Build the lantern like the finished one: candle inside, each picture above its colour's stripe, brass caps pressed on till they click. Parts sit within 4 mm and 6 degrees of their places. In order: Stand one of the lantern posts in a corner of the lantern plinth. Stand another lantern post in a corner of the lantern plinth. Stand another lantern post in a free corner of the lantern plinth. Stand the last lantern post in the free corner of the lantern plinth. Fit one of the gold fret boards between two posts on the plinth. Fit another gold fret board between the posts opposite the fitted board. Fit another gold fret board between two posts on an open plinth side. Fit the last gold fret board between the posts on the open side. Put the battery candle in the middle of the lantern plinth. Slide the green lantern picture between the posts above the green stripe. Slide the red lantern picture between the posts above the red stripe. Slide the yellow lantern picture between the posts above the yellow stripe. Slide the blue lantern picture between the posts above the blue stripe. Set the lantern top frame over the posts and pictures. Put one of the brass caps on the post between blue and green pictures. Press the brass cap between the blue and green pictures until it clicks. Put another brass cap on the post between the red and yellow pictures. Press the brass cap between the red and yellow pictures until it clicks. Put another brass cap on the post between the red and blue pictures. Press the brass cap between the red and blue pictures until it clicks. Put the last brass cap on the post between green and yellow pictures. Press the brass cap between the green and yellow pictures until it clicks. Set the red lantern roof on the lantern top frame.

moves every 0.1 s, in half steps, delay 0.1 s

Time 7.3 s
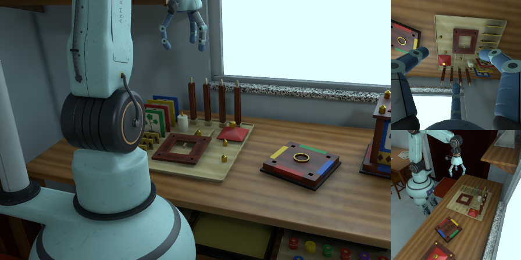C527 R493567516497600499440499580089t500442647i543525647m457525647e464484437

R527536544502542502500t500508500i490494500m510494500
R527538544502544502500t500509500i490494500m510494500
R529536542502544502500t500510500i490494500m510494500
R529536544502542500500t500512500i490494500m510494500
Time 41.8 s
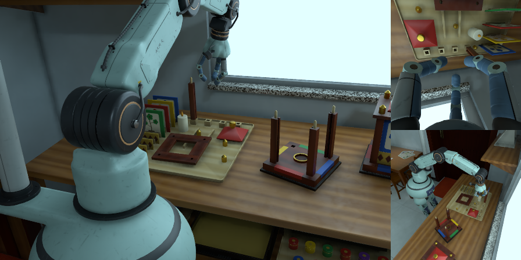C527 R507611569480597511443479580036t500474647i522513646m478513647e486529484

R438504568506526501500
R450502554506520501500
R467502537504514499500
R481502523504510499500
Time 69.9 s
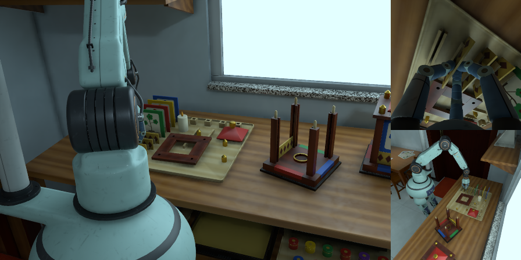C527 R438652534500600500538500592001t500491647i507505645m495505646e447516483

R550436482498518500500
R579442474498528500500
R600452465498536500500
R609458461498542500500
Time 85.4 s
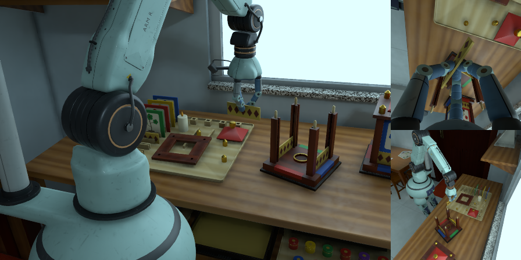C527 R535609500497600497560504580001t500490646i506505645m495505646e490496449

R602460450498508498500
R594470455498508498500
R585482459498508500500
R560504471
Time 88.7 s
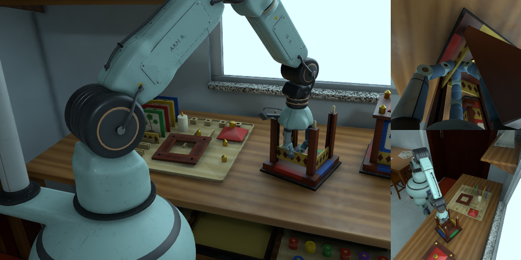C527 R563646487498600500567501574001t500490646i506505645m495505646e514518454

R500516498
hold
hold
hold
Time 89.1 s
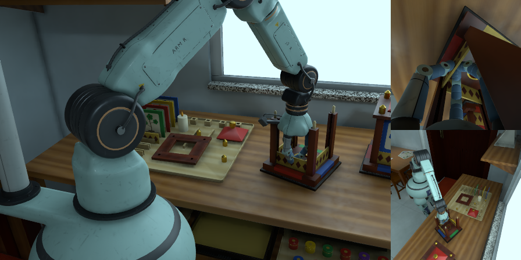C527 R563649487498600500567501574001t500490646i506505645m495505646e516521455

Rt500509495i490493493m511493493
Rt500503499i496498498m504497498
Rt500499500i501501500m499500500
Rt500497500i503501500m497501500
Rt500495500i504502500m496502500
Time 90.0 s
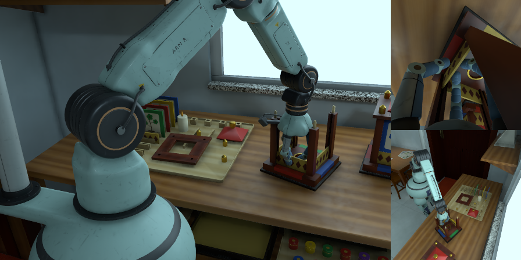C527 R563649487498600500567501574025t500478647i517510646m482511646e516521455

hold
Ri501500500
hold
R500496500
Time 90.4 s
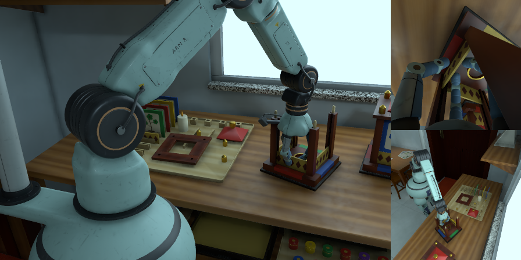C527 R563649487498600500567501574027t500478647i518511646m481511647e516521455

R500474500
R500446500
R500416500
R500396500
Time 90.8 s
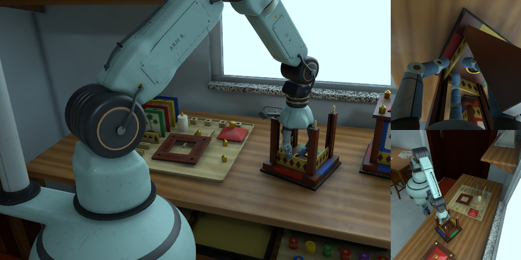C527 R563638487498600500567501574027t500478647i519511646m481511647e512514452

R500382500
R496380503
R481386511500498502500
R459404524500496502500
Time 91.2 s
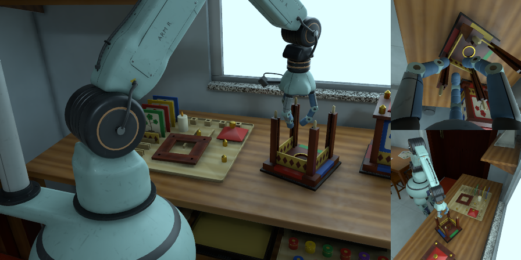C527 R563616487499600501567500574027t500478647i519511646m481511647e505505447

R430444543498494500500
R405490557498492500500
R398520562500492500500
R398536562500492500500
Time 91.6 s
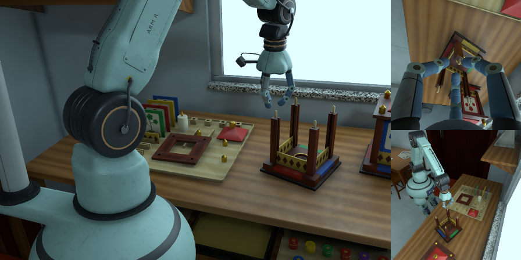C527 R546606497499600500563501578027t500478647i519511646m481511647e494497447

R400540560500492502500
R400542560500492502500
R400542560502492500500
R398542560502490500500
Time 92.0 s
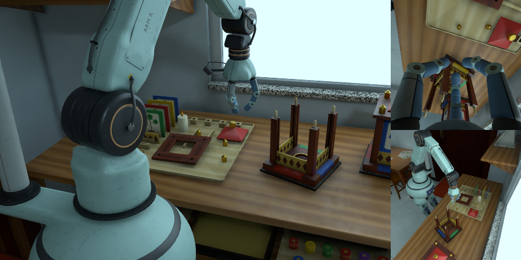C527 R521616512499600500558501582027t500478647i519511646m481511647e484498456

R400542558500490502500
R398542560500492502500
R402542559502492502500
R400542560502492502500
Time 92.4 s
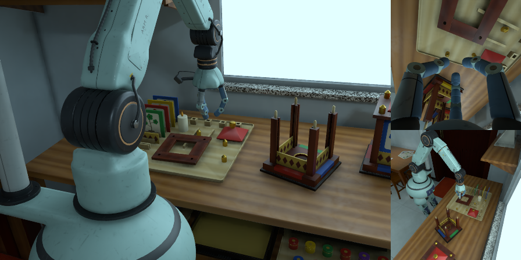C527 R502624523499600499553501585027t500478647i519511646m481511647e478501463

R400540560500492500500
R398542562500490500500
R400542560502492502500
R400542560502492502500
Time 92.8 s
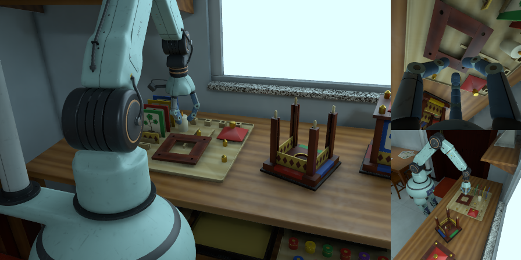C527 R477635537500600499546501589027t500478647i519511646m481511647e467510477

R402540559502492500500
R402540559502492500500
R409538554500492502500
R422532546500492502500
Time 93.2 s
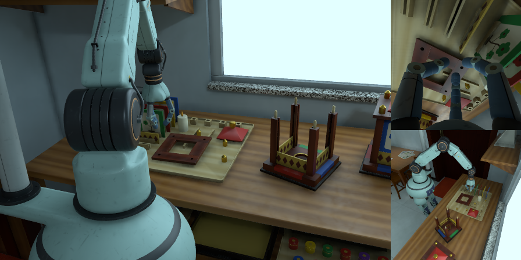C527 R458642548500600499542500591027t500478647i519511646m481511647e459518484

R441524535
R459516524502496500500
R480508513
hold
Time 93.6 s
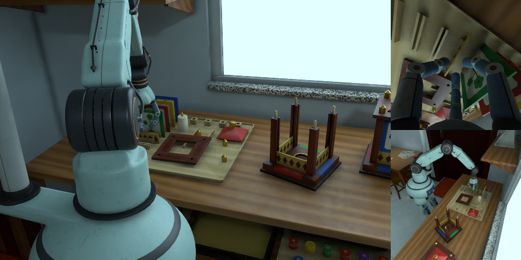C527 R446647555500600500538500593027t500478647i519511646m481511647e451527490

R502500500
hold
hold
R500506498
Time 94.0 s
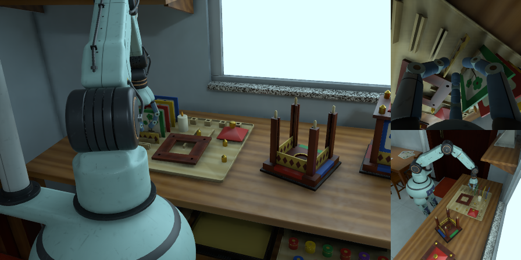C527 R446647555500600500538500593027t500478647i519511646m481511647e451527490

R501516496
R502526498
R500532500
R500530500
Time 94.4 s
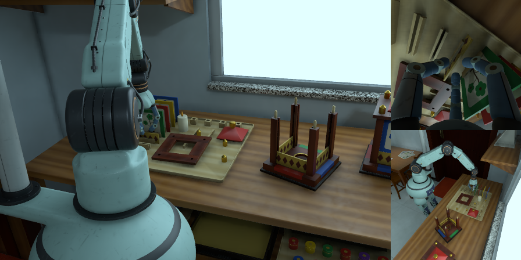C527 R446652555500600500538500593027t500478647i519511646m481511647e451530491

R500522500
R500510500
hold
hold
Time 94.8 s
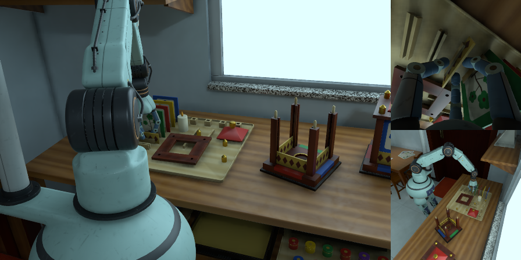C527 R446655554500600500538500593027t500478647i519511646m481511647e451531492

hold
Rt500505500i496498500m505497500
hold
Rt500505500i496498500m505497500
Rt500505500i496497500m505497500
Rt500505500i496497500m505497500
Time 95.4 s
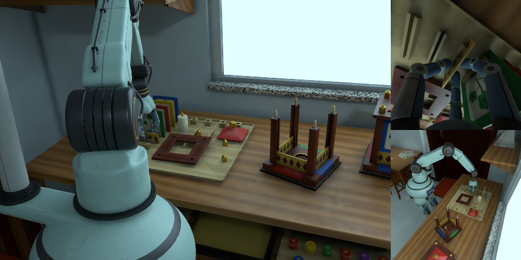C527 R446655554500600500538500593018t500483647i515509646m485508647e451531492

Rt500505500i496497500m506497499
Rt500505500i496497500m506497499
Rt500505500i499500500m506496499
Rt500501500
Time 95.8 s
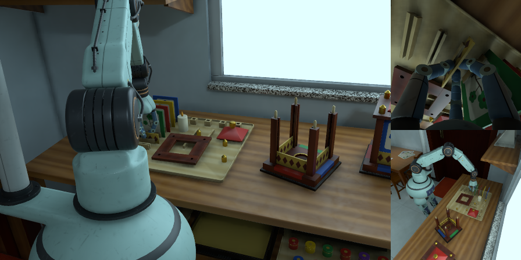C527 R447655555500600500538500593007t500489647i511507647m491507647e451531492

Rt500502499i499499499
Rt500506497i492494496m507494495
Rt500511494i486491492m513491491
Rt500514492i484490490m516488488
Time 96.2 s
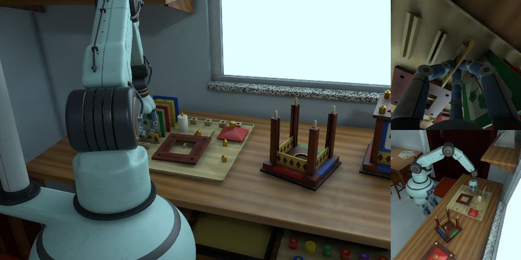C527 R447655555500600500538500593002t500490647i508506646m494506646e451531492

Rt500514492i487491491
R500488500i488491492m513489490
R500466500
R513446494500502502500t500513493i489491492
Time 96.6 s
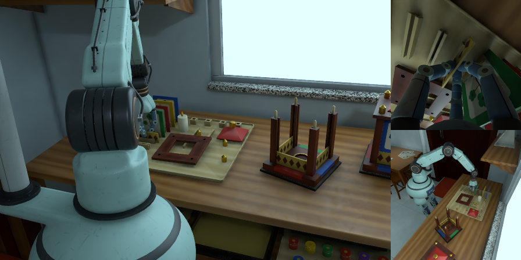C527 R446652554500600500538500593001t500491646i507506645m495505646e451529491

R534438487500504502500
R561444478500504500500
R589452470498506500500
R604460464498508500500m512488491
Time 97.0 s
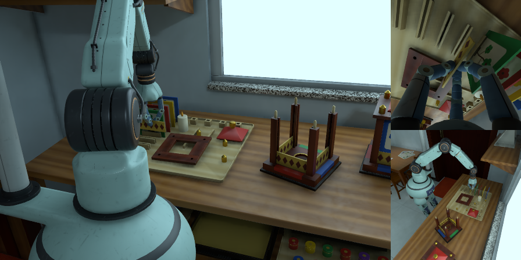C527 R456641551499600500540500591001t500491646i507505645m495505646e455521486

R608464463498508500500
R606468464498508500500
R608468463498508498500
R607468461498506498500t500514493i490490493m512487491
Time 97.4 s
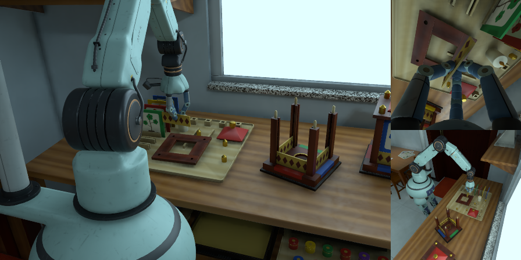C527 R483633542498600499547501588001t500491646i507505645m495505646e470513478

R609468461498508500500
R606468464498508500500
R608468463498508498500
R608468463498508498500
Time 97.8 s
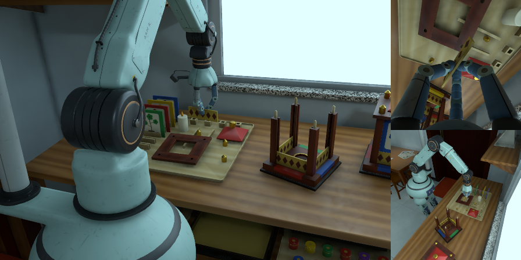C527 R503626535498600499551502586001t500490647i507505645m495505646e478510473

R607468461498508500500t500515492m511487491
R608468463498508500500
R608468463498508498500
R606468464500506498500
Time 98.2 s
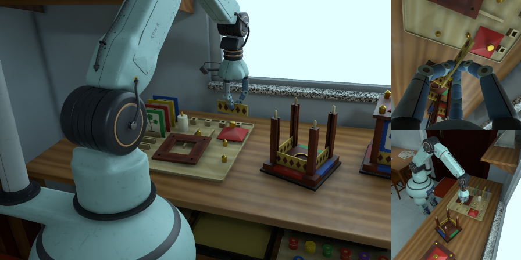C527 R527619527497600498556504583001t500490647i507505645m495505646e488509467

R606468464500506500500
R607468461498508500500
R607468461498508500500
R606468464498508500500t499515491i491491493m510487490
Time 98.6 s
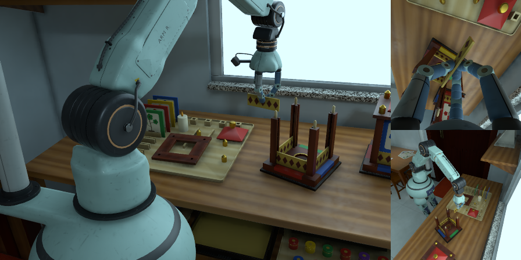C527 R550612519497600497561504579001t500490647i507505645m495504646e498511463

R608468463498508498500
R604470466498508498500
R594474467500506500500
R577484474500506500500
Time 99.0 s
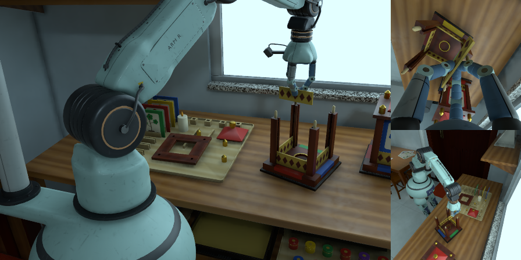C527 R573605512496600496565505576001t500490647i507505645m495504646e510518460

R554500482
R533508489t499516491i492491494m509487491
hold
R502502500
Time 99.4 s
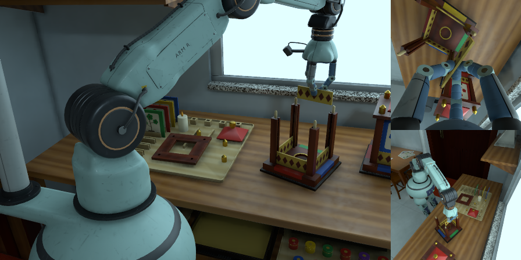C527 R584605508496600496567506574001t500490647i507505645m495504646e517526458

hold
hold
R501502504
R501506506500502500500
R501514506t499516491i493491495m509486492
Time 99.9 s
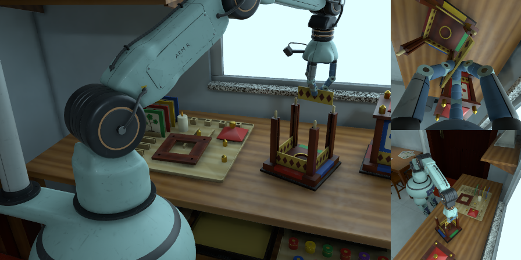C527 R584606508496600496567505574001t500490647i507505645m495504646e518527459

R501520504500500502500
R500522502t500514493i487492491m514490490
R502520502
R500516500
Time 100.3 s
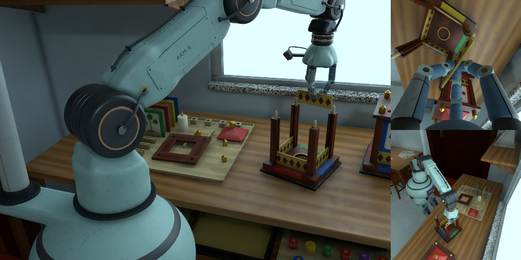C527 R584609509495600496567506574001t500490647i507505645m495505646e519529460

R500512500
R500508500
R500508500
hold
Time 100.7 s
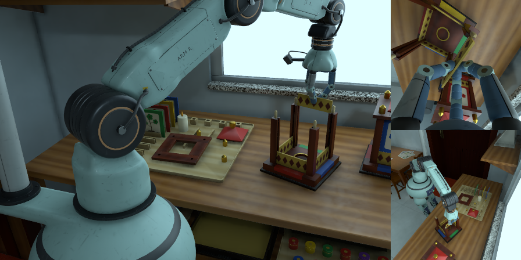C527 R584612509495600496567506574001t500490647i506505645m495505646e519531460

hold
hold
R500528500502500498500
R500556500503500495500
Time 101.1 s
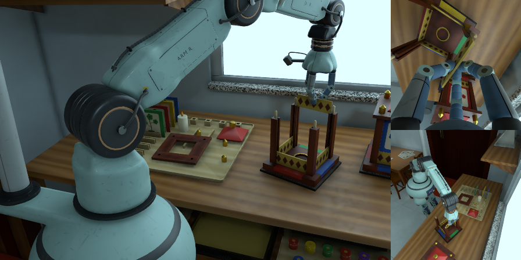C527 R584613509496600497567505574001t500490647i506505645m495505646e519531460

R498574498503500493500
R498578498503500493500
R500580500
R500580500
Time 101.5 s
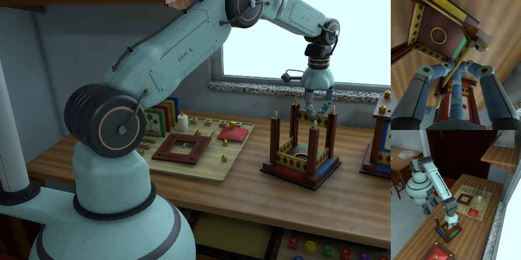C527 R584627509499600499567502574001t500490647i506505645m495505646e520532461

R500578500
R502572500
R502554500
R500536500
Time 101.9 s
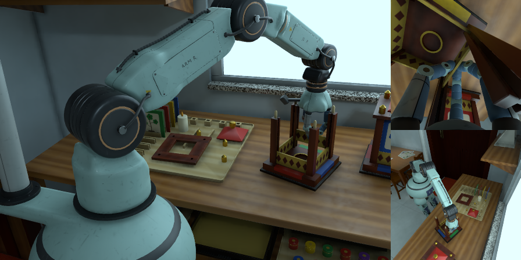C527 R584644509499600499567501574001t500490647i506505645m495505646e522541463

R500516500
R500504500
hold
hold
Rt500507496i493495496m507494495
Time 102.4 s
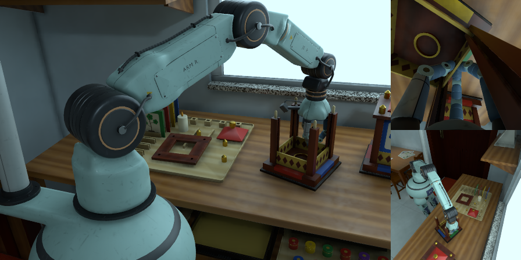C527 R584649509500600499567501574001t500490647i507505645m495505646e523544463

Rt500499500i499500500m501500500
Rt500498500i502501500m498501500
Rt500496500i504502500m496502500
Rt500490500i509505500m490505500
Rt500478499i521511501m478511500
Rt500479499i520510501m478511500
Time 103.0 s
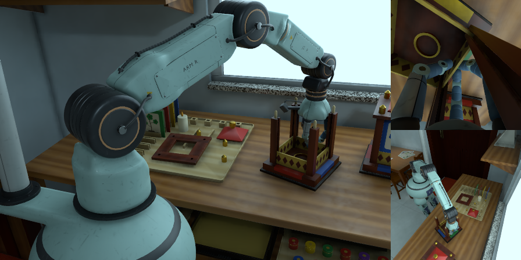C527 R584649509500600499567501574015t500482647i512509645m489509646e523544463

Rt500486500m484507500
Rt500495500
hold
hold
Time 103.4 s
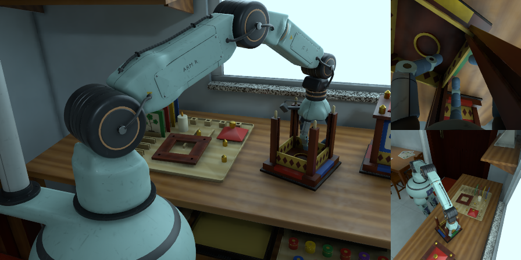C527 R584649509500600499567501574053t500465647i530517646m470517646e523544463

hold
R500486500
R500462500
R500432500
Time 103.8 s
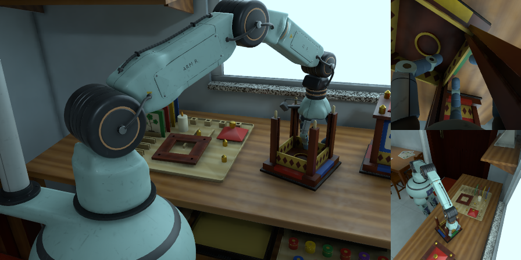C527 R584645509500600499567501574054t500465646i530518646m470517646e523541463

R500406498
R498388498
R498382498
R491384505500498502500
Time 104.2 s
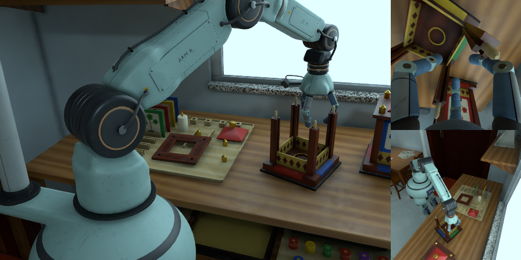C527 R584626509500600499567501574054t500465646i530518646m469517646e520532461

R476390516500494500500
R451420534500486500500
R419462553500478500500
R402500563498474500500
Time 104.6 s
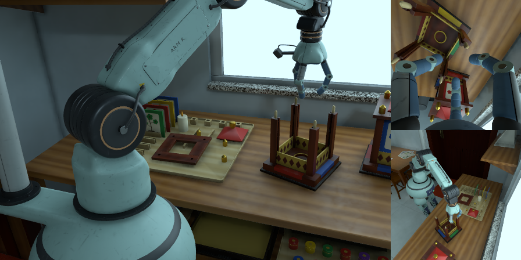C527 R573605516500600500559500580054t500465646i530518646m469517646e510519460

R399522566498472500500
R401534566500472502500
R402538563502474502500
R402540563500474500500
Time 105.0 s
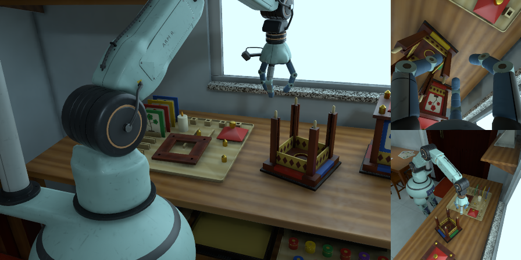C527 R551612530500600499542501591054t500465646i530518646m469517646e500517467

R402538563500474500500
R400538564500472502500
R400538564502472502500
R402538561502474500500
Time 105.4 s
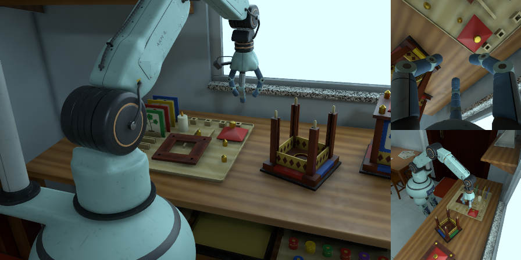C527 R530620543500600499522501598054t500465646i530518646m469517646e491519475

R402538563500474500500
R401538566500472502500
R403538565502474502500
R400538564502474500500
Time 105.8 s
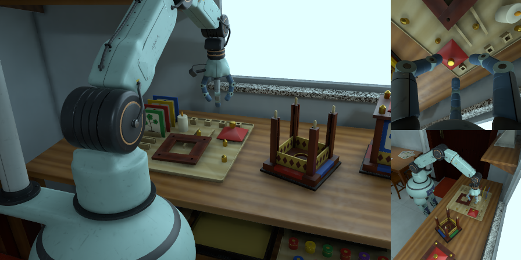C527 R508628557500600500502500600054t500465646i530518646m469517646e481526484

R402538561500474500500
R408536559500474502500
R419532553502476502500
R434526544502482500500
